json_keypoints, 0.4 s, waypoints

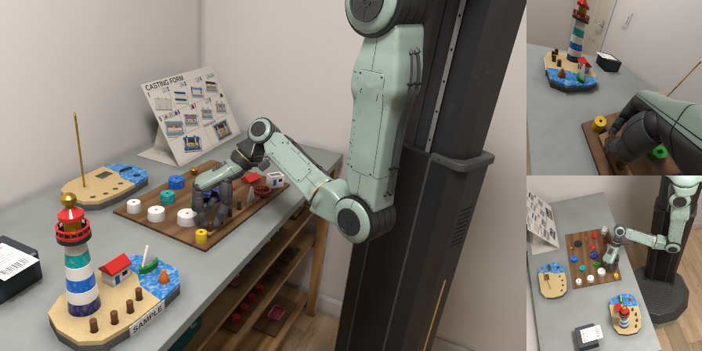R 261 -304 44, 14 15 -98, 90 -42 7, 0, tips 19 41 149, 22 68 150, 8 53 88, -13 48 79. Base. Camera 692 549 634, -51 -74 -43, -84 54 6
{"arm": {"points": [243.8, -322.3, 161.6, 251.7, -300.1, 43.5, 270.1, -308.8, 44.9], "thumb": [19.4, 40.7, 148.7], "index": [22.0, 67.8, 150.3], "middle": [7.9, 52.6, 88.4], "ring": [-13.5, 48.5, 78.5]}, "base": [0.0, 0.0, 0.000]}

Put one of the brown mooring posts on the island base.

{"arm": {"points": [243.8, -322.3, 163.3, 251.8, -300.1, 45.2, 270.1, -308.7, 46.6], "thumb": [21.4, 56.5, 143.4], "index": [23.8, 52.8, 144.8], "middle": [7.9, 52.6, 82.6], "ring": [-13.5, 48.5, 72.9]}, "base": [-0.1, 0.0, 0.000]}
